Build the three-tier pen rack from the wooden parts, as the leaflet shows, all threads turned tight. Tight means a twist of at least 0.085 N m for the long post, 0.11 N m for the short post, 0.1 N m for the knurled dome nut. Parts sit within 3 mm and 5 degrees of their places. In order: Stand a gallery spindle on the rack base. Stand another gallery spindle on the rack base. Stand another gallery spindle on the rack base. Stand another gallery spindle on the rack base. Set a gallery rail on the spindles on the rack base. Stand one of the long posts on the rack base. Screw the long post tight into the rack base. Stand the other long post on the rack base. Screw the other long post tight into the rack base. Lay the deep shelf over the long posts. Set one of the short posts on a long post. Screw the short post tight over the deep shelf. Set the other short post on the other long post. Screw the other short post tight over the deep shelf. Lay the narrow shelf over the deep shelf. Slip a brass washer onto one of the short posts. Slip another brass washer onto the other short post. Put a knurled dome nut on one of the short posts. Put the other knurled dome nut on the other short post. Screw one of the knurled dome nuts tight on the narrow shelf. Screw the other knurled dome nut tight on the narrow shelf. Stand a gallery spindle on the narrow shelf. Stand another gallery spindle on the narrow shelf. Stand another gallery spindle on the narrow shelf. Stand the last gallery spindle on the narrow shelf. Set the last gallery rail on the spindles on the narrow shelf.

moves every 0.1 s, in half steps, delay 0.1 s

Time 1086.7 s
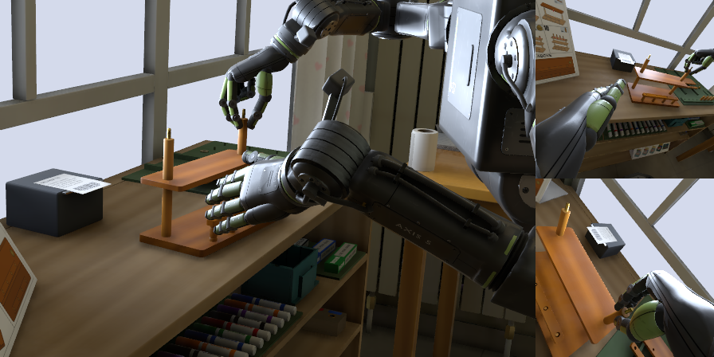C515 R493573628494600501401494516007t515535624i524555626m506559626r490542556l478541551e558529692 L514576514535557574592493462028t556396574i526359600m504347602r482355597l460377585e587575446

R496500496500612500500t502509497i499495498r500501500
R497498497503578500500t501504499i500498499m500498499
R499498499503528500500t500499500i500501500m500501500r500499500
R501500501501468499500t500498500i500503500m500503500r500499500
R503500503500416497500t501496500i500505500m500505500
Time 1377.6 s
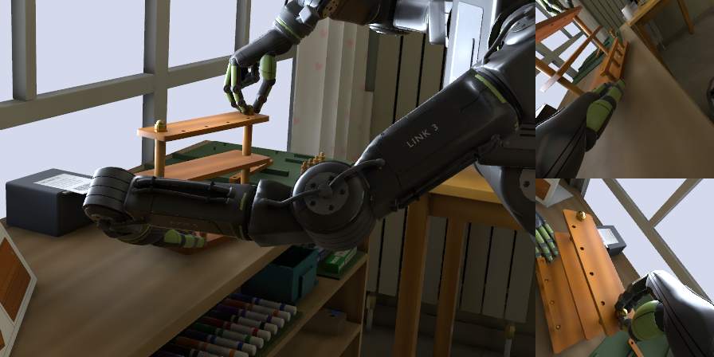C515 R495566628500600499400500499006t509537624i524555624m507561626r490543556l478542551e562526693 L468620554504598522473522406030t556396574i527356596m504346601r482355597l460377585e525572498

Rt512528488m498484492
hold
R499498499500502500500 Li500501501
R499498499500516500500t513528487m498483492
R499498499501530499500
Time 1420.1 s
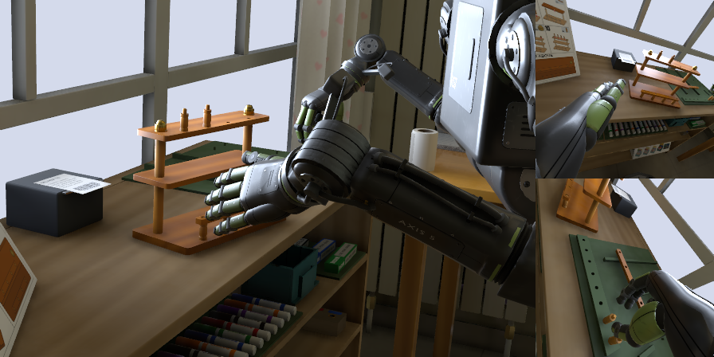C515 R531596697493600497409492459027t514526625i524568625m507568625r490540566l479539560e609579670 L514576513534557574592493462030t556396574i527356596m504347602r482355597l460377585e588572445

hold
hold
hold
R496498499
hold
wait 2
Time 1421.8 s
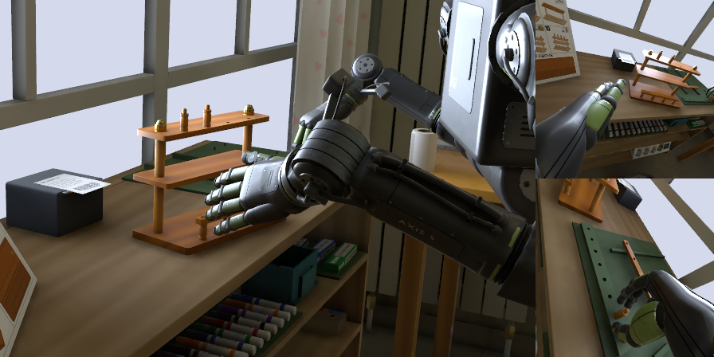C515 R530606696493600497409493460027t514526625i524568625m507568625r490540566l479539560e609582667 L514576513534557574592493462030t556396574i527356596m504347602r482355597l460377585e587572445

hold
Rm500495500
Rt500506500i500495500m500495500
Rt500505500i500495500m500495500
Rt500506500i500495500m500495500
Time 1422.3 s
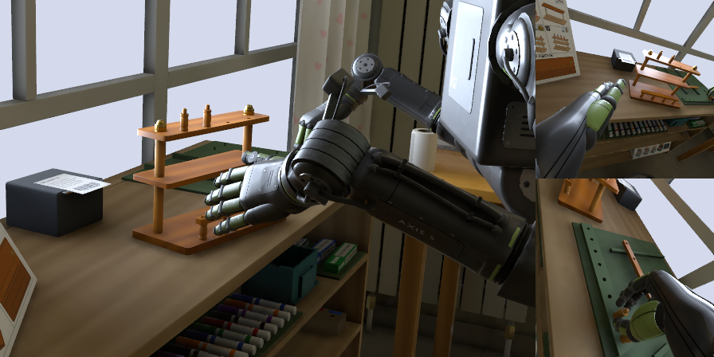C515 R530606696493600497409493460010t515535625i524560625m507560625r490540566l479539560e609582667 L514576513534557574592493462030t556396574i527356596m504347602r482355597l460377585e587572445

Rt500506500i500495500m500495500
Rt500501499i500495500m500494500
Rt500505498i499499499m500498499
Rt500510496i499498498m499497497r500500498l500501498
Rt501514495i499498498m499497497r500500497l501500497
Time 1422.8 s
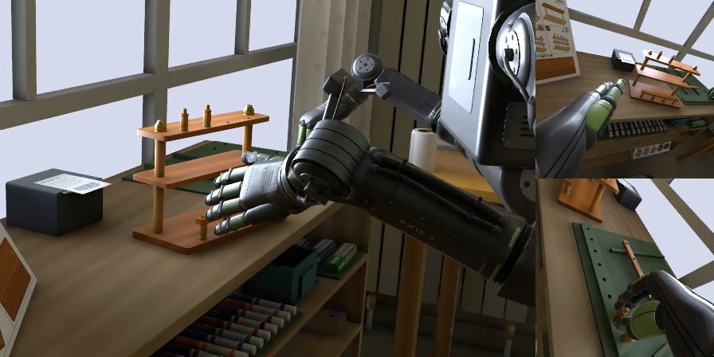C515 R530606696493600497409493460006t515536625i524558625m507557625r490540566l479539560e609582667 L514576513534557574592493462030t556396574i527356596m504347602r482355597l460377585e587572445

R500494500t501512496i499496499
R500488500r500500497l501501497
R499482499t501509497i498494498r500500497l501500497
R499476499
R499460496r500500497l500500498
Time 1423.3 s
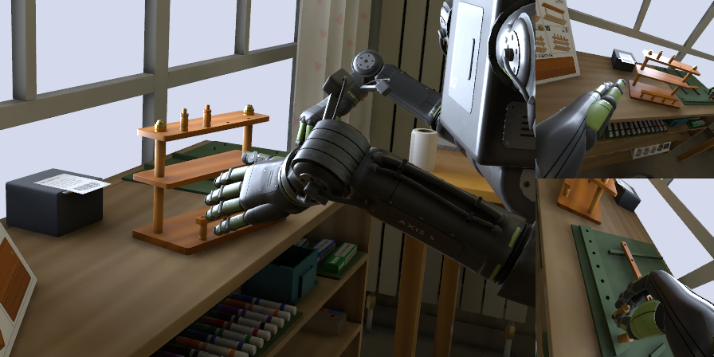C515 R530603697493600497409493460004t515539624i524558625m506557625r491540561l479539555e609581668 L514576513534557574592493462030t556396574i527356596m504347602r482355597l460377585e587572445

R493442487
R480436463r500500497l500500498
R468440438
R463444424r499501498l500501498
R460444421
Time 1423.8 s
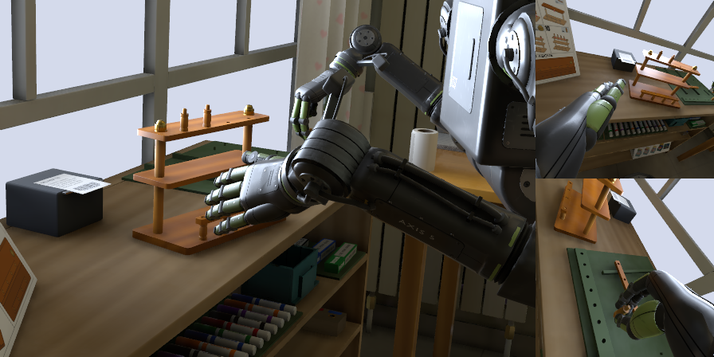C515 R525588685493600497409493460004t515539624i524559625m506557625r490540558l479540552e606579672 L514576513534557574592493462030t556396574i527356596m504347602r482355597l460377585e587572445

R460446421497500500500
R460448421t500509497r500501499l500501499
R462448421
R461448420
R461448420497500500500r500501499l500501500
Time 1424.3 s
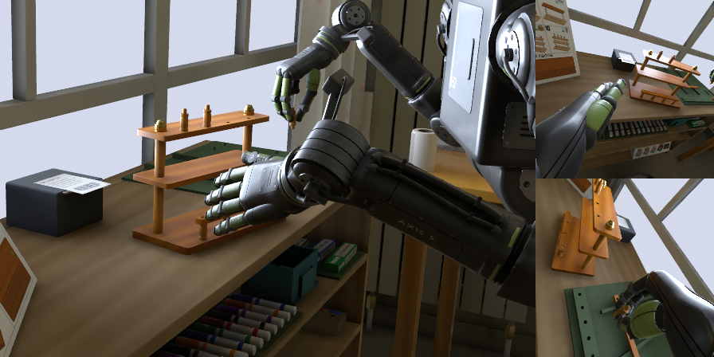C515 R514574664494600496409493460004t515539624i524558625m506557625r490542557l478541551e595574678 L514576513534557574592493462030t556396574i527356596m504347602r482355597l460377585e587572445

R460448421
R460446421
R460448421e431442533
R463450424
R463452427496500501500
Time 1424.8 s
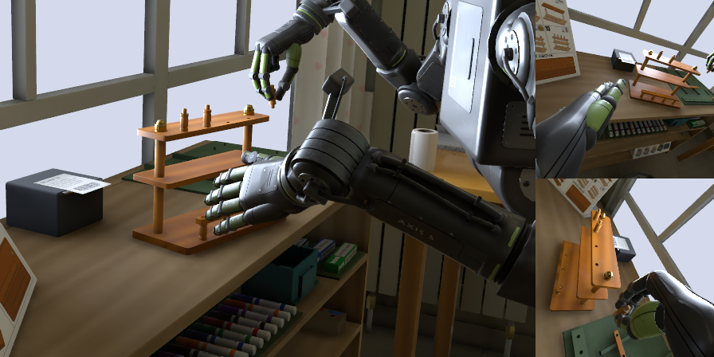C515 R503559640494600496409493460004t515539624i524558625m506557625r490542556l478542551e578559688 L514576513534557574592493462030t556396574i527356596m504347602r482355597l460377585e588572445

R463460427e424448509
R463468427e409476487
R460482421e401506464
R458500414
R458514414497500500500
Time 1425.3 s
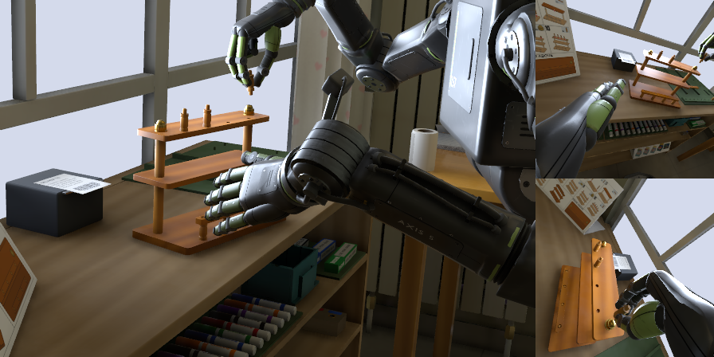C515 R493554622494600494409492460004t515539624i524558625m506557625r490542556l478542551e554554683 L514576513535558574592493462030t556396574i527356596m504347602r482355597l460377585e587572445

R464522425
R475526445
R487528468
R496520487
R500510497
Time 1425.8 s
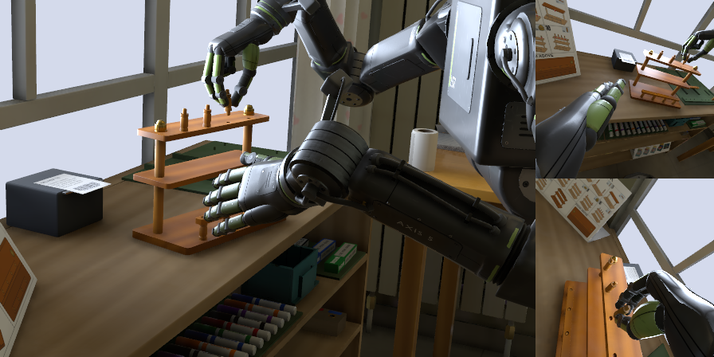C515 R487561609495600493409492460004t515539624i524558625m506557625r490542556l478542551e545559674 L514576513535557574592493462030t556396574i527356596m504347602r482355597l460377585e588572445

Rt500508498i499493498r500501500
hold
hold
hold
hold
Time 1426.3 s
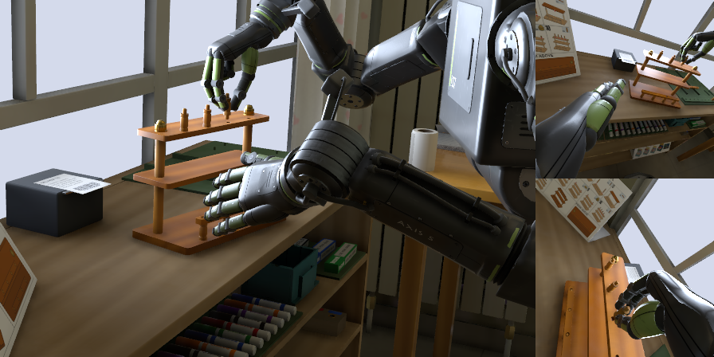C515 R487562608494600493409492460004t514538624i524557625m506557625r490543556l478542551e545560674 L514576513534557574592493462030t556396574i527356596m504347602r482355597l460377585e588572445

R504498504
hold
Rt502509497i499495498
hold
R503498500
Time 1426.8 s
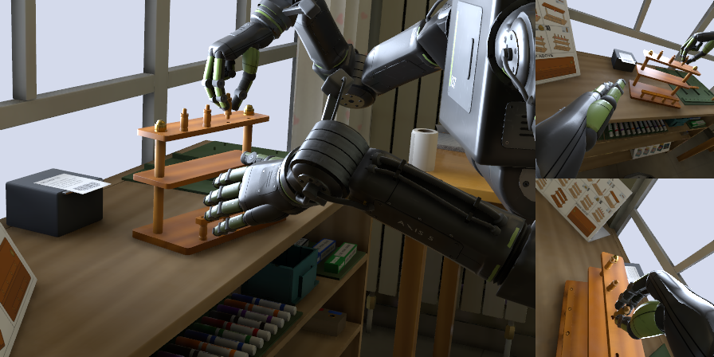C515 R487562609494600493409492460004t514538624i524557625m506557625r490543556l478542551e545560675 L514576513534557574592493462030t556396574i527356596m504347602r482355597l460377585e588572445

hold
R504500501499500504500
R506504500499500507500
R506504500
R503502500
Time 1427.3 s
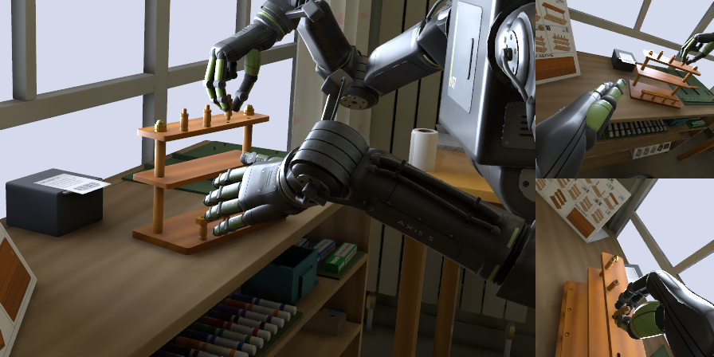C515 R488562609491599492409489460004t514538624i524557625m506557625r490543556l478542551e547560676 L514576513534557574592493462030t556396574i527356596m504347602r482355597l460377585e588572445

R500502500
R500504500
R503504500
R503504500
R501502501
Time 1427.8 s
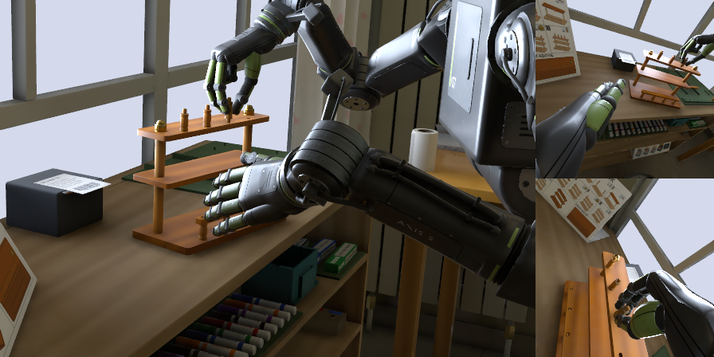C515 R488563609491599492409489460004t514538624i524557625m506557625r490543556l478542551e548561676 L514576513534557574592493462030t556396574i527356596m504347602r482355597l460377585e588572445

hold
hold
hold
R503502500
R503504500
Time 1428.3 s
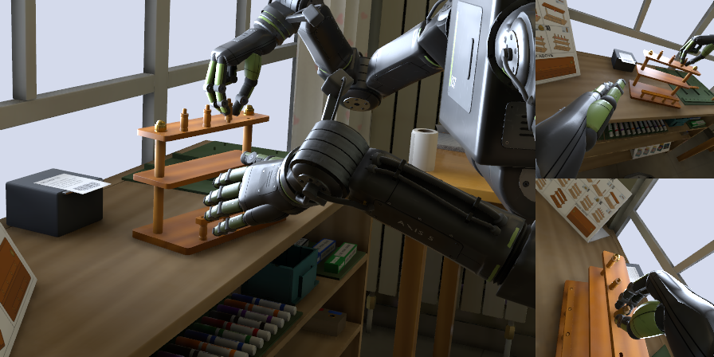C515 R488564609491599492409489460004t514538624i524557625m506557625r490543556l478542551e548561676 L514576513534557574592493462030t556396574i527356596m504347602r482355597l460377585e588572445

R501504501
R501504501t502507498m500497499
Rt501502500i500498500m500499500
Rt500499500i500501500m500501500
Rt500497500i500503500m500503500
